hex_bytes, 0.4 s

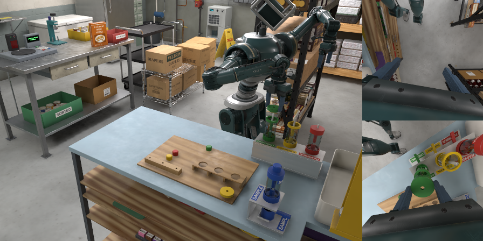R 434 586 1254, 0 100 -1, 67 -1 -74, 55. L 828 510 1689, 0 100 0, 72 0 69, 110. Base. Camera 861, 1 47 88, 100 -1 0

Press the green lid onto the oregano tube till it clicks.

8298168B082A80180096F800800800800800800000800800800
